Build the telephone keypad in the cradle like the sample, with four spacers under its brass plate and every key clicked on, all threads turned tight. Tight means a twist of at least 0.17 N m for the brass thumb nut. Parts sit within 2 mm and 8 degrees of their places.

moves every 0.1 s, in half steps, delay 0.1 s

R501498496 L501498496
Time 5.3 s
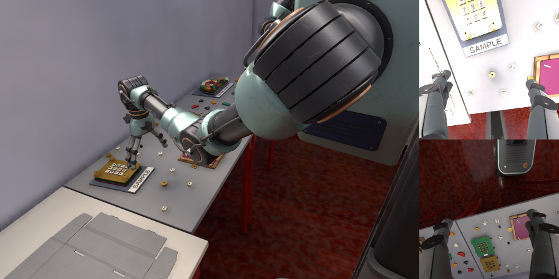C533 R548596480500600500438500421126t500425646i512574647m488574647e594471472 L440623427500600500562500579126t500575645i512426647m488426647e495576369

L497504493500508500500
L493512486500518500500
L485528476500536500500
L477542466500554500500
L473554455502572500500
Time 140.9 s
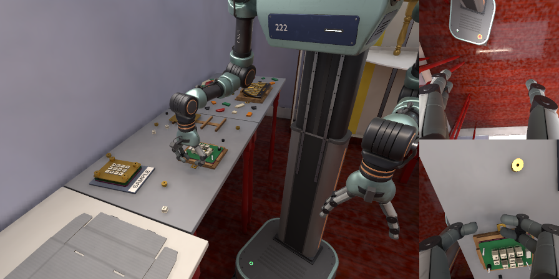C533 R473641431501600500416500555035t500473629i512526630m488525630e526579495 L582629352500600500585500448126t500575645i512426647m488426647e639576407

R446500392500490500500
R446502394498490502500i500499500
R450506403498490502500
R461514419500492502500
R468520433500494502500
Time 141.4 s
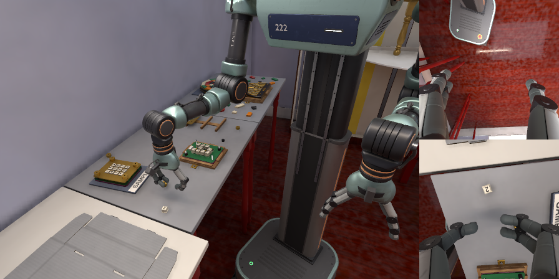C533 R459643402501600500411501546034t500474629i512525630m488525630e515581462 L582629352500600500585500448126t500575645i512426647m488426647e639576407

R479522458500496502500
R488520479
R497514495498498500500
R500506500
R502502502
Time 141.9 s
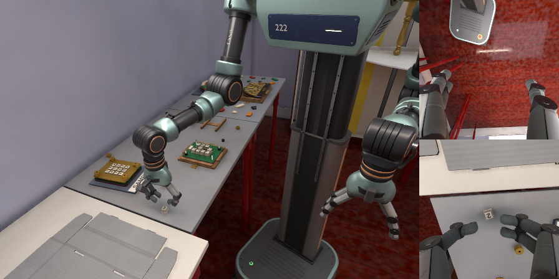C533 R455648394501600500410501544034t500474629i512525630m488525630e508577451 L582629352500600500585500448126t500575645i512426647m488426647e639576408

hold
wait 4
R502498502
R501498504
hold
hold
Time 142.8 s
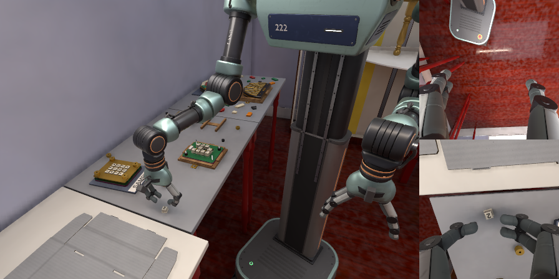C533 R455648394501600500410501544034t500474629i512525630m488525630e508578451 L582629352500600500585500448126t500575645i512426647m488426647e639576407

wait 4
R502504502t500505500i500495500m500495500
R502512502500502500500
R502520502m500495500
R503526503t500503500i500495500m500495500
R502522502i500495500m500495500
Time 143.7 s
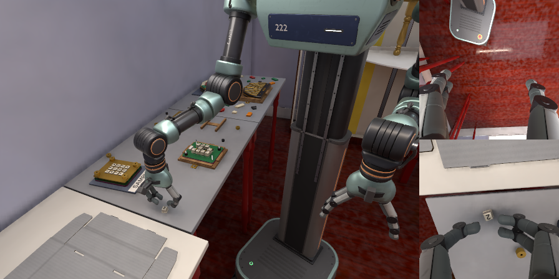C533 R455652394501600500410501544025t500478629i512520630m488520630e508577451 L582629352500600500585500448126t500575645i512426647m488426647e639576407

R502514500t500502500m500495500
Rt500503500i500495500m500495500
R502500500t500504500i500495500m500495500
Rt500504500i500495500m500495500
Rt500504500i500495500m500495500
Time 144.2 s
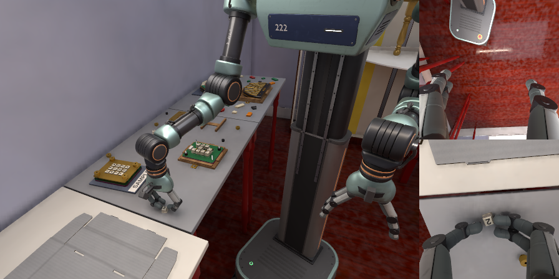C533 R455655394501600500410501544015t500482630i512514630m488514631e508577451 L582629352500600500585500448126t500575645i512426647m488426647e639576407

Rt500504500i500495500m500495500
Rt500504500i500495500m500495500
Rt500499500i500500499m500495500
Rt500501499i500498499m500500499
Rt500503498i500497498m500500499
